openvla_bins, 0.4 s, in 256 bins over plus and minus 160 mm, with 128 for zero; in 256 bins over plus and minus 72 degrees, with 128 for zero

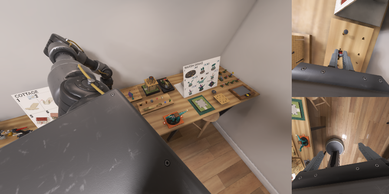R 535 185 250, 0 61 79, 64 61 -47, 110. L -328 23 845, -22 65 72, -35 -75 56, 15. Base. Head 50 53. Camera 760, 0 -61 -80

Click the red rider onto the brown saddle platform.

128 128 128 128 128 128 255 185 96 95 123 155 151 1 128 128 128 128 128
